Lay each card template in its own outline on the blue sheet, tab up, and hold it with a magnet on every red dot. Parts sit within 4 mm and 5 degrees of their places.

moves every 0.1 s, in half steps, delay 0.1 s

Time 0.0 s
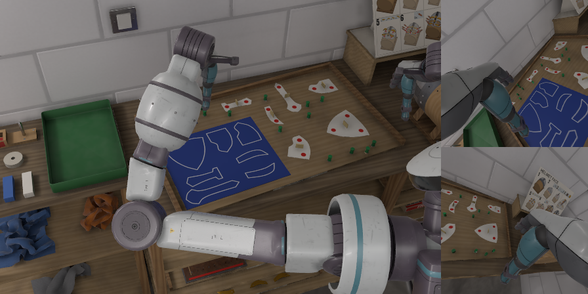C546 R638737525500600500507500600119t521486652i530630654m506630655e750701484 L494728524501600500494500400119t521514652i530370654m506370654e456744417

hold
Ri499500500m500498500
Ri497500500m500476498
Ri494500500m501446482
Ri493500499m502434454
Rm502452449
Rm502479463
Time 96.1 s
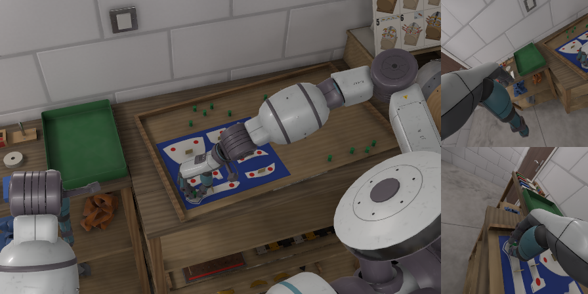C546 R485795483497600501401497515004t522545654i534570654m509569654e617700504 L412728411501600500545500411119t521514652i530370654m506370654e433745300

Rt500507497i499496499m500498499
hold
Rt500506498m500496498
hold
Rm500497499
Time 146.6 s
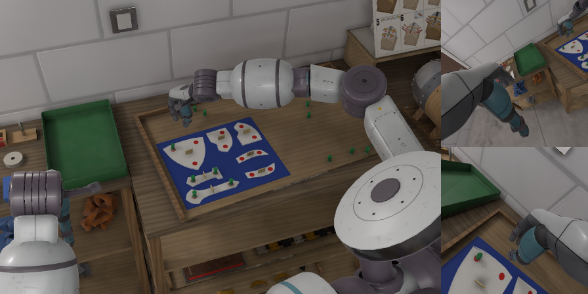C546 R474785556498600502447497585022t521537653i534579655m509579655e600714504 L413728411501600500545500411119t521514652i530370654m506370654e433745300

R537504606503534500500e477516497
R533512595503526500500e480520497
R528520579503518500500e480522500
R518530549501510498500
R506524522
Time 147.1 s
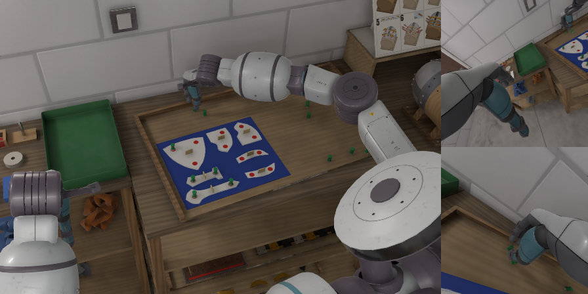C546 R482788580499600503468497595022t521537653i534579655m509579655e596720504 L412728411501600500545500411119t521514652i530370654m506370654e433745300

R500516503
R500506497502500501500
hold
hold
R498510506t500502500i500498500m500498500
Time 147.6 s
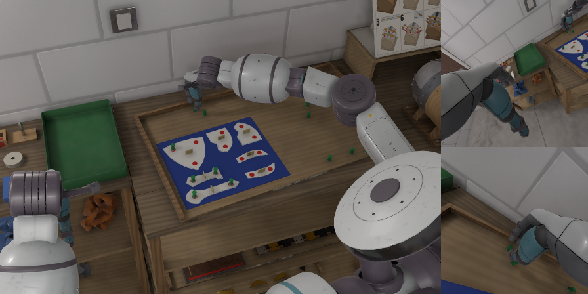C546 R483790581499600503469497595022t521537653i534579655m509579655e595722504 L413728411501600500545500411119t521514652i530370654m506370654e433745300

R497518510t500506500i500494500m500494500
R497522508
R498520503t500505500i500494500m500494500
R499514502t500505500i500494500m500494500
R500508500t500505500i500494500m500494500
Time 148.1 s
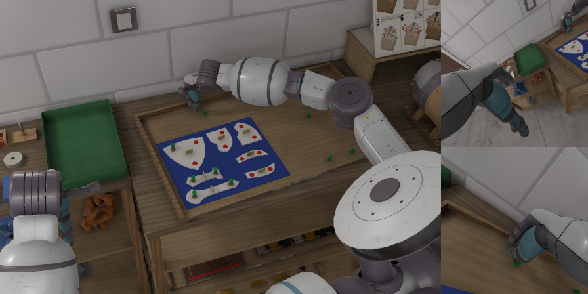C546 R482795582499600503469497595009t521543653i534572655m509572655e594725504 L412728411501600500545500411119t521514652i530370654m506370654e433745300

Rt500505500i500494500m500494500
Rt501502499i499498499m500499499
hold
hold
hold
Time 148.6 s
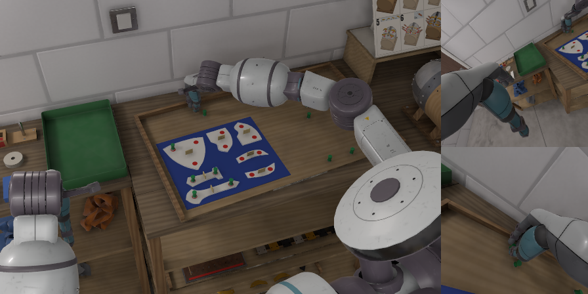C546 R482795582499600503469496595004t521544653i534570655m509568655e594725504 L412728411501600500545500411119t521514652i530370654m506370654e433745300

hold
R500478500
R500454493e501472498
R499436464e515448496
R500438430
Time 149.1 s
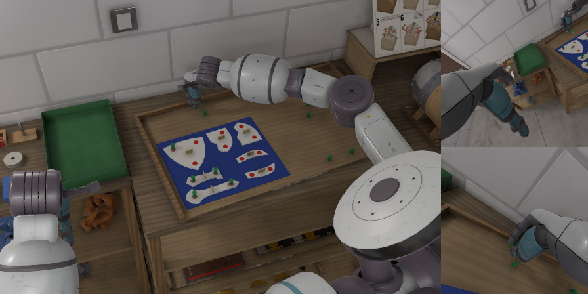C546 R482789582499600503469497595004t521544653i533570655m509569654e594723504 L412728411501600500545500411119t521514652i530370654m506370654e433745300

R504456402500498500500
R506484389498496499500e542454501
R504500382498494499500e533460500
R503502384498494499500e525462497
R502500381498494499500e521468496
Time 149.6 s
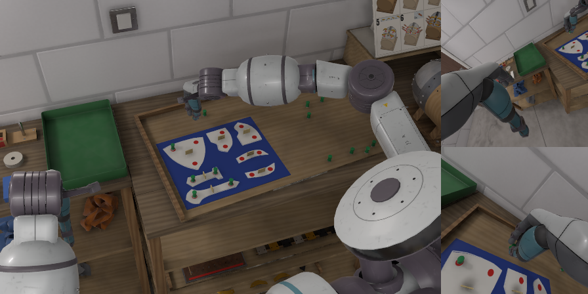C546 R483782555499600504466496594004t521544653i533570655m509569654e604709504 L413728411501600500545500411119t521514652i530370654m506370654e433745300

R502500381498496499500e510470493
R502504381498496499500e506474492
R501512386498494499500e500480493
R504536402e492496497
R502556424e487512500
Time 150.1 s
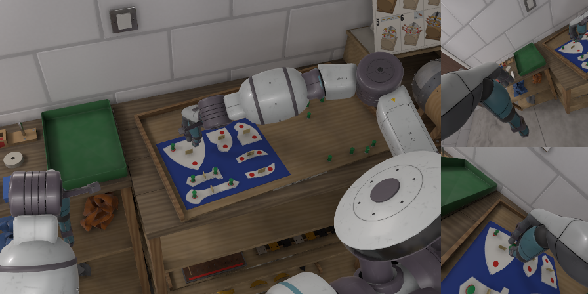C546 R483784525498600505462495592004t521544653i533570655m509568654e607702502 L412728411501600500545500411119t521514652i530370654m506370654e433745300

R500562457e488520503
R499550484t499502500
R500526497498498499500
R501512498
Rt501502499
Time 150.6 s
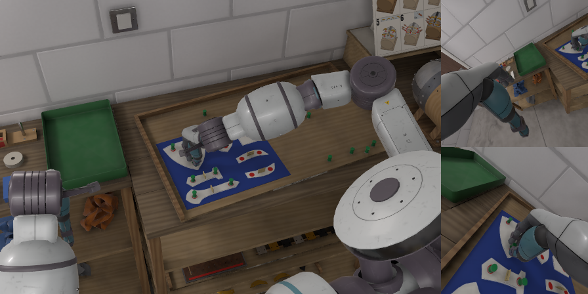C546 R483795517499600504461496592005t520544653i533570655m509569655e604705503 L412728411501600500545500411119t521514652i530370654m506370654e433745300

hold
Rt501501500
Ri500499500
Rt499500500i500501500m500501500
Rt500499500
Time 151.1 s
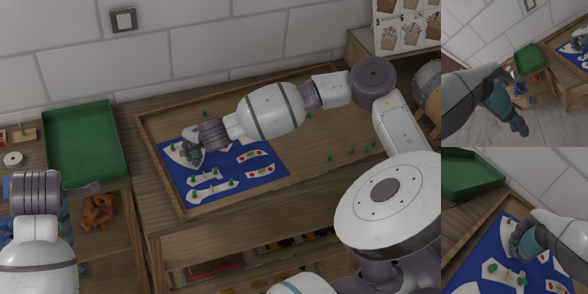C546 R483795517499600503461496592005t521544654i534570655m509569654e604706503 L412728411501600500545500411119t521514652i530370654m506370654e433745300

R500500500500498500500i500502500m500502500
Rt500498500m500502500
R500498500500500500500t500497500i500503500m500504500
R500494500t500494500i500506500m500507500
R500488500500502500500i500507500m500508500
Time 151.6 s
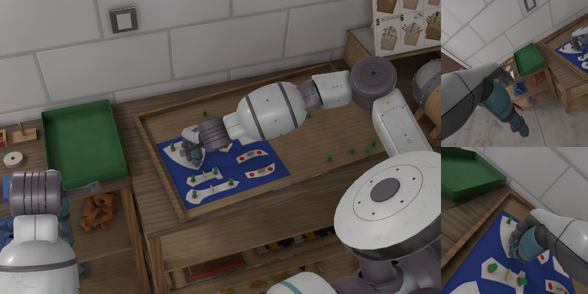C546 R483795517499600503460496592011t520541654i534573655m509573654e604706503 L412728411501600500545500411119t521514652i530370654m506370654e433745300

R500480500t501496500
R500472503
R503462522e514484498
R506456545500496500500e522486501
R509466574500490500500e534498508
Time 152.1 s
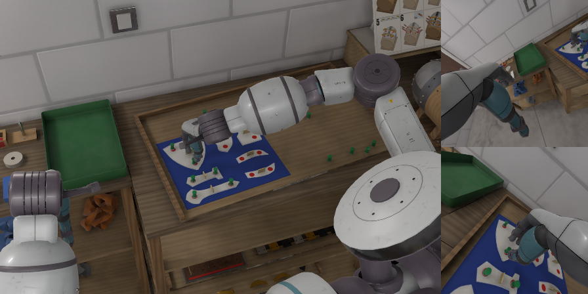C546 R484788520499600504461496592023t521536653i534579655m509580654e606703503 L412728411501600500545500411119t521514652i530370654m506370654e433745300

R513484598499484502500e538516516
R517498610499480502500e538526519
R514500614500478500500e534532518
R514502611500478500500e525536517
R514500611500478503500e521536516
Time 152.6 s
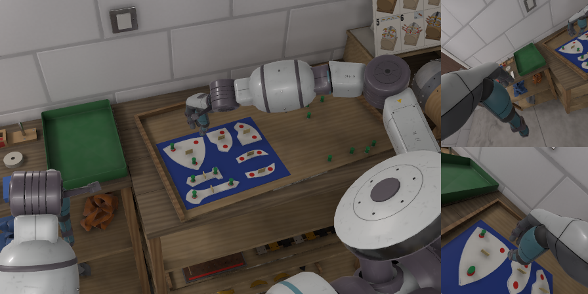C546 R487785546499600503446498584023t521536653i534579655m509580654e614707506 L413728411501600500545500411119t521514652i530370654m506370654e433745300

R514500611500478503500
R515504609502480501500
R513516595502484501500
R511524578502490501500
R505526546e493524502
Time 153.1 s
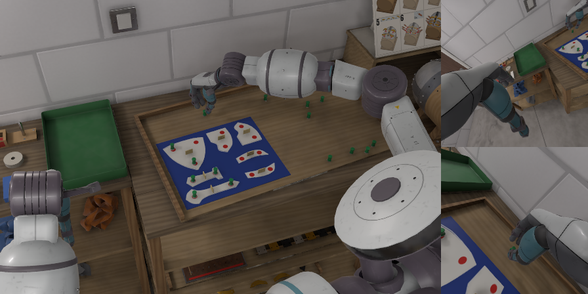C546 R491786573498600502433497574023t521536653i534579655m509580654e616718509 L413728411501600500545500411119t521514652i530370654m506370654e433745300

R501524518
R499514502
hold
R500500500500500500500
R500500500
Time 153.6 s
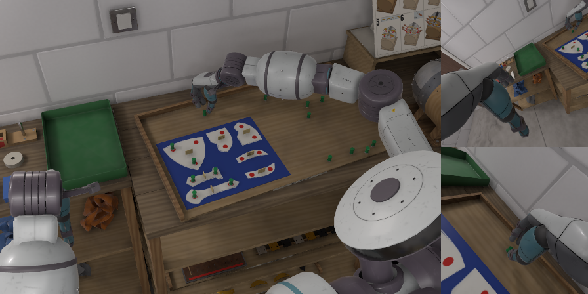C546 R491790577498600503432497573023t521536653i534579655m509580654e615722510 L412728411501600500545500411119t521514652i530370654m506370654e433745300

hold
R501502498t500503500i500497500m500498500
R501508498t500506500i500494500m500495500
R501516498t500506500i500494500
R500522500t500506500i500493500m500495500
R500522500t500505500i500493500m500495500
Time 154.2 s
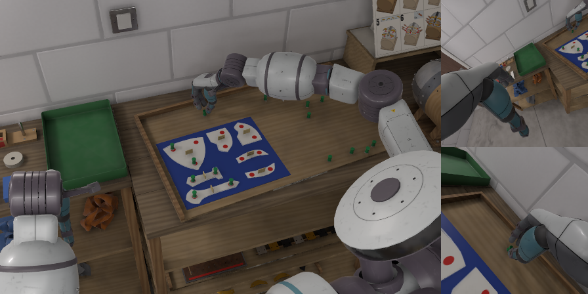C546 R492792576498600503432497573013t521541654i534574655m509576655e615723510 L413728411501600500545500411119t521514652i530370654m506370654e433745300

R500514500t500505500i500493500m500495500
R500508500t500505500i500494500m500495500
Rt500502499i500497499m500499500
Rt500502499m500500499
hold
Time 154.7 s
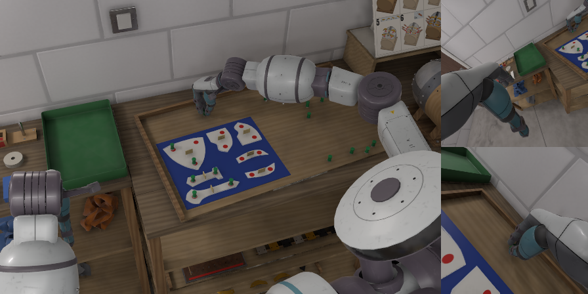C546 R492795577498600503432497573003t521546654i534567656m509570655e615725510 L413728411501600500545500411119t521514652i530370654m506370654e433745300

hold
hold
R500482500
R499460494e505476496
R495440471e508456493
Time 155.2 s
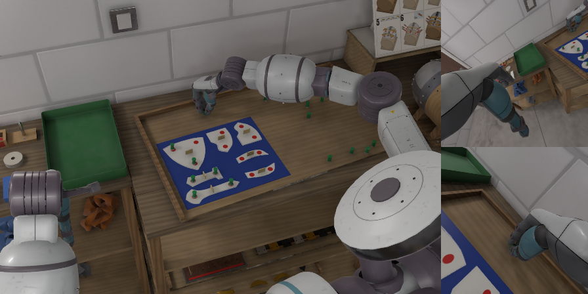C546 R492793577498600503432497573003t521545653i534567655m509571654e615724510 L412728411501600500545500411119t521514652i530370654m506370654e433745300

R489436442
R483452417
R479482401
R477504395e500470493
R479514399e496472492
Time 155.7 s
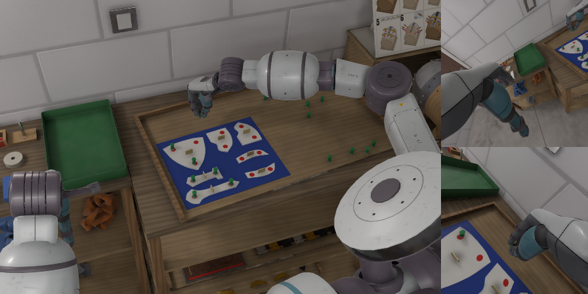C546 R488783558498600503432496573003t521545653i534567655m509571654e618714509 L413728411501600500545500411119t521514652i530370654m506370654e433745300

R483534417e491490496
R489558439e492514501
R494558468e490518503
R497546490
R500526500
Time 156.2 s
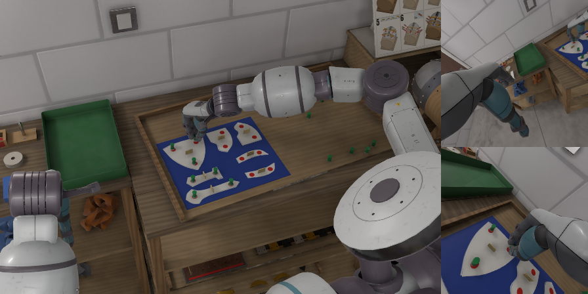C546 R484793542498600503432497573003t521545653i534567655m509571654e616713508 L412728411501600500545500411119t521514652i530370654m506370654e433745300

R500508500
hold
hold
hold
R500502500500498500500t500501500i499500500
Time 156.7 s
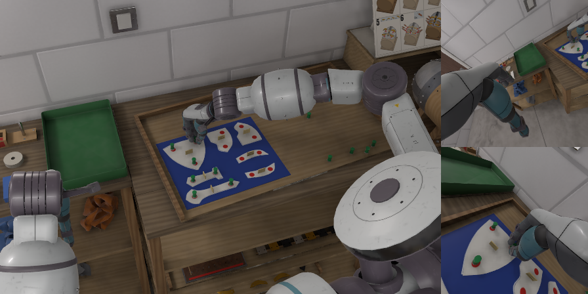C546 R484795541498600503432497573003t521545654i534567655m509572654e615714508 L412728411501600500545500411119t521514652i530370654m506370654e433745300

Rt500499500i500501500m500501500
hold
R500500500t500499500i500501500m500502500
R500498500t500498500i500502500
R500492500t500497500i500504500m500504500
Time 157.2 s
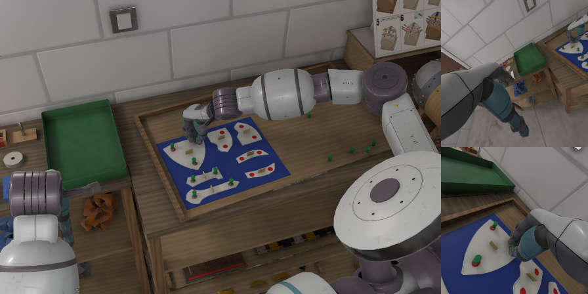C546 R484795541498600503431497573006t521544654i534568655m509573654e615715508 L412728411501600500545500411119t521514652i530370654m506370654e433745300

R500488500t500494500i500508500m500506500
R500480500500502500500t500494500i500510500m500507500
R497472500m500504500
R486460495m500501500
R470454487m500499500e474476488
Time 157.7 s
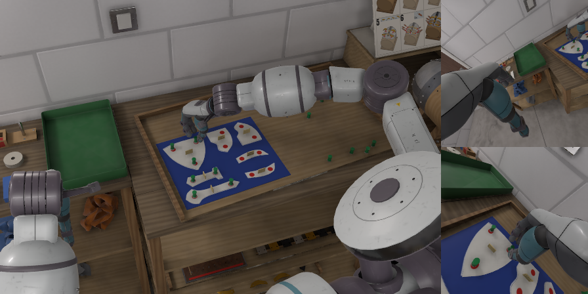C546 R484790542498600503432497573022t521537654i534579655m509580654e616713508 L413728411501600500545500411119t521514652i530370654m506370654e433745300

R440466477e443482482
R419486471e421494478
R420510470
R438520476
R465524486
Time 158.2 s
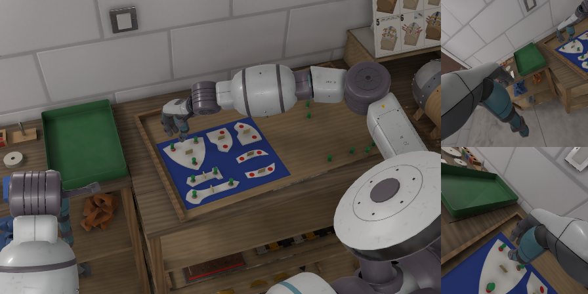C546 R467786535499600502432497573022t521537654i534579655m509579654e602711504 L412728411501600500545500411119t521514652i530370654m506370654e433745300

R488520496
R500512500
hold
hold
hold
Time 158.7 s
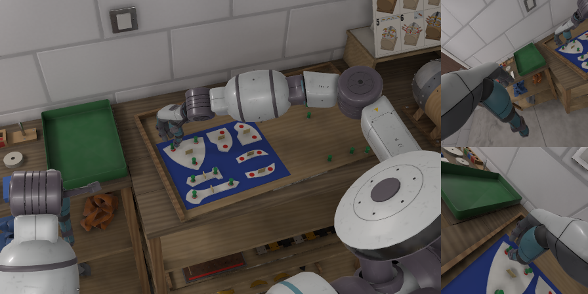C546 R465789534498600503432497573022t521537654i534579655m509579654e597714503 L413728411501600500545500411119t521514652i530370654m506370654e433745300

hold
hold
R500508503t500505500i500496500m500497500
R500516503t500506500i500494500m500495500
R500522500t500506500i500494500
R500520500t500506500i500494500m500495500e500504500
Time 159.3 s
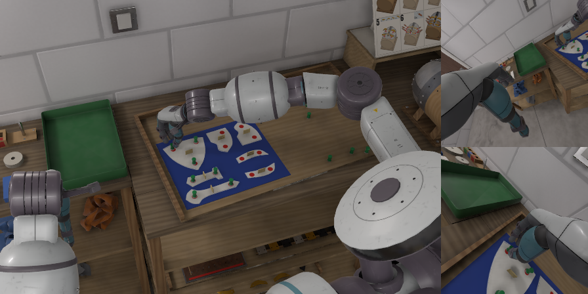C546 R465791534498600503432497573014t521542654i534575655m509576654e597715503 L412728411501600500545500411119t521514652i530370654m506370654e433745300

R500514500t500506500i500494500m500495500e498500499
R500508500t500503500i500494500m500495500
Rt500500499i499493499m500495500
Ri499499499m500495500
Rm500495500
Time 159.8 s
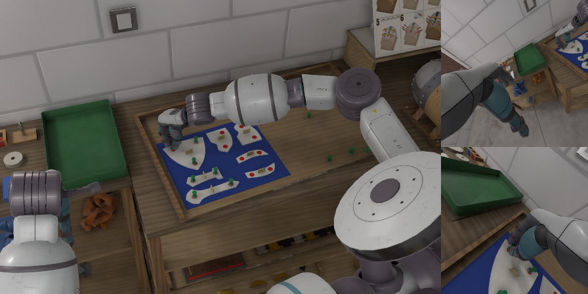C546 R465794534498600503432497573004t521544654i534568655m509569655e597715503 L413728411501600500545500411119t521514652i530370654m506370654e433745300

R500502500500498500500t501504499i499497499m500501499
Rm500502500
hold
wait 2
R501502498
R504502495
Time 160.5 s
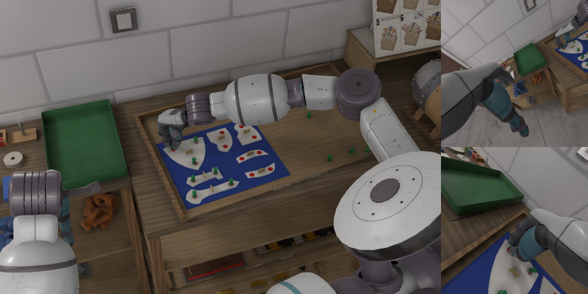C546 R465794534498600503431497573003t521545653i534568655m509569655e597716503 L412728411501600500545500411119t521514652i530370654m506370654e433745300

hold
Ri500497499m500499499
R500502497
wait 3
R500500497
hold
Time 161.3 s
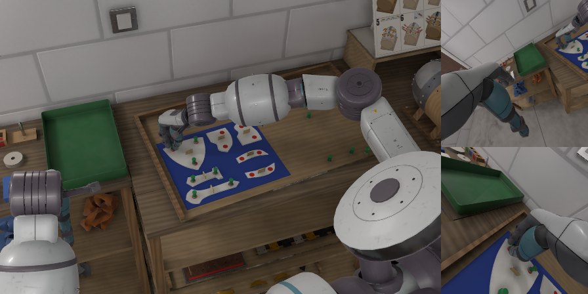C546 R465794533498600503431497573003t521545653i535568655m509569654e597715504 L413728411501600500545500411119t521514652i530370654m506370654e433745300

R500500497
Rm500499500
R500502500
hold
hold
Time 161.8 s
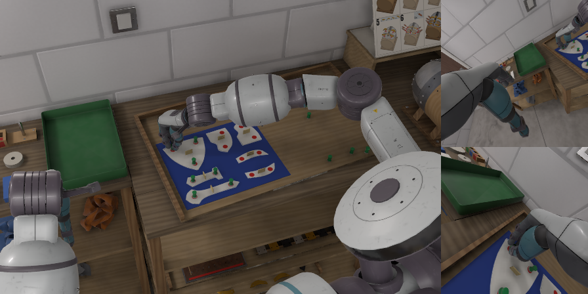C546 R465794533498600503431497573002t521546653i534566654m509569655e597715503 L413728411501600500545500411119t521514652i530370654m506370654e433745300

hold
R500500500
hold
hold
hold
Rt500502500
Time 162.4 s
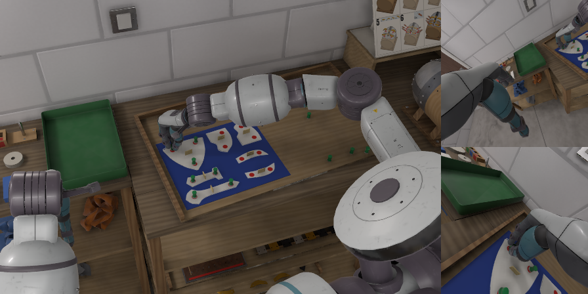C546 R465794533498600503431497573002t521546653i534566655m509569655e597715504 L412728411501600500545500411119t521514652i530370654m506370654e433745300

Rt500501500i500499500m500499500
Rt500499500i500501500m500501500
hold
Rt500499500i500502500m500502500
Rt500499500
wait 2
Rt500493500i501506501
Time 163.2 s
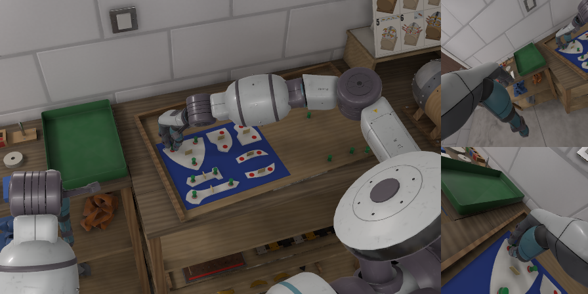C546 R465794533498600503431497573006t521544653i534569655m509571655e597715504 L412728411501600500545500411119t521514652i530370654m506370654e433745300

hold
Ri500507501
Ri498507500
Ri498507500
Ri497507500
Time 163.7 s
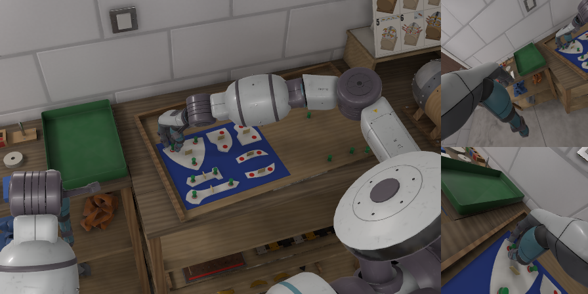C546 R465794533498600503431497573017t521537653i534578656m509572655e597715504 L412728411501600500545500411119t521514652i530370654m506370654e433745300

Ri497507500
Ri497507499
Ri498507499
Ri499507499
hold
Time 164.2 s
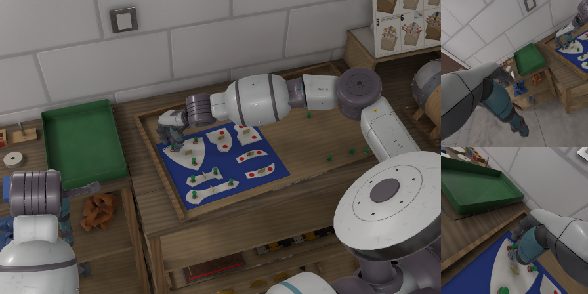C546 R465794533498600503431497573023t521537653i530589655m509572655e597715504 L412728411501600500545500411119t521514652i530370654m506370654e433745300

Ri500503500
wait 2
R500498500
R500492500
R500484500
R500472500
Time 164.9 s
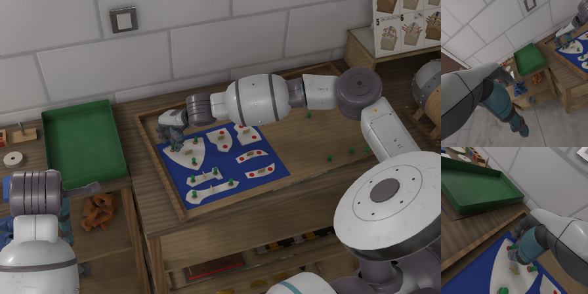C546 R465793533498600503431497573025t521537653i530593655m509572655e597715503 L412728411501600500545500411119t521514652i530370654m506370654e433745300

R500466500
R500476500
R500490500
hold
hold
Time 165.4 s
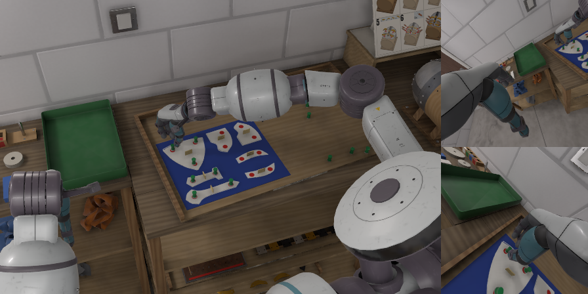C546 R465788533498600503431497573025t521537653i530593655m509572655e598713503 L413728411501600500545500411119t521514652i530370654m506370654e433745300

R500496500i504499500m500508500
R500490500i504496500
R500490500i503492500
Ri501490500
Rt500501500i500500499m500500499
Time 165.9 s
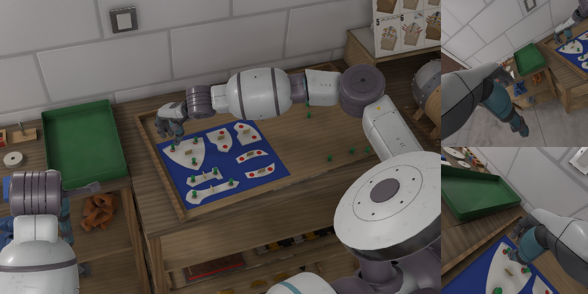C546 R465786533498600503431497573026t521537653i534587655m509579655e598712503 L413728411501600500545500411119t521514652i530370654m506370654e433745300

Rt501505499i500501500m500498499
Rt501500500i500495500m500500499
Rt500499500m500501500
hold
hold
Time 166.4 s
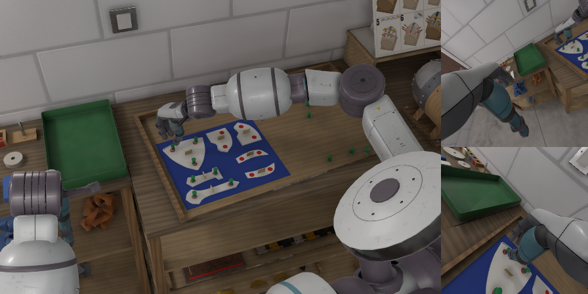C546 R465786533498600503431497573022t522538653i534580655m509579654e598712503 L412728411501600500545500411119t521514652i530370654m506370654e433745300

R514496511e513492502
R532492527e530490507
R558492546e551494516
R577498561e574502521
R587498571e579504522
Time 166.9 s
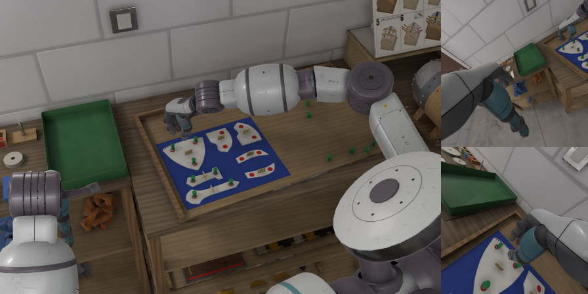C546 R473785539498600503431497573022t521537653i534579655m509579654e604711505 L412728411501600500545500411119t521514652i530370654m506370654e433745300

R588502569e581506519
R586500568e576504515
R586498568e576506512
R586500568e572512512
R587500571500502500500e568512509
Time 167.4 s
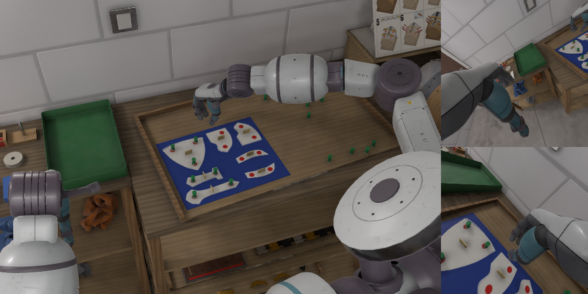C546 R496785557498600503431496573022t521537653i534579655m509579654e624712509 L412728411501600500545500411119t521514652i530370654m506370654e433745300

R587500571e565512507
R586498568e568512504
R586500568e560514503
R586498568e556514502
R588500569e556514500
